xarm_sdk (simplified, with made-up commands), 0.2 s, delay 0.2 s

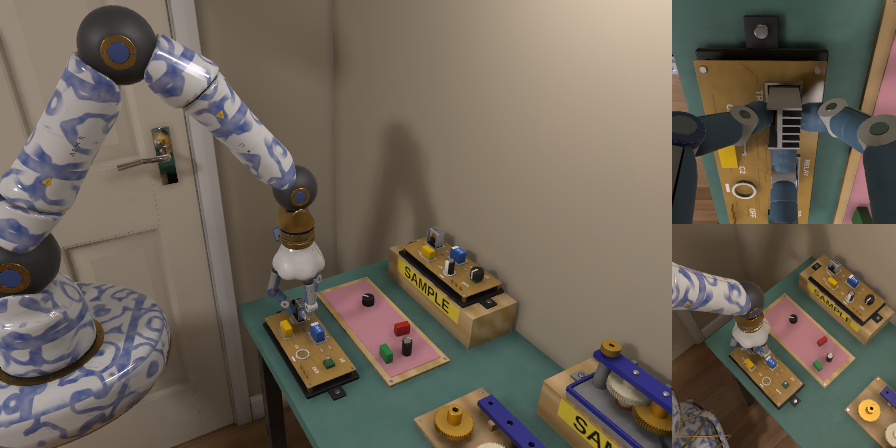R 466 82 48, -1 3 -100, 98 -20 -1, 15, tips 0 -17 145, 13 9 145, -12 7 142. Base. Camera 412 -693 658, 14 86 -49, 99 -17 -2
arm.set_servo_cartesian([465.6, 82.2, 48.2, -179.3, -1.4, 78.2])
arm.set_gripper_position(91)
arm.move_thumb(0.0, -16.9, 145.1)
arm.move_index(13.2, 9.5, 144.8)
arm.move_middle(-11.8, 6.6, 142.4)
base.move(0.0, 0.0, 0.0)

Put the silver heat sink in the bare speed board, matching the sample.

arm.set_servo_cartesian([465.1, 84.4, 44.6, -179.1, -1.2, 78.2])
arm.set_gripper_position(1)
arm.move_thumb(0.0, 4.4, 133.6)
arm.move_index(-11.7, -6.4, 127.1)
arm.move_middle(9.1, -5.7, 129.4)
base.move(-0.1, 0.1, 0.0)
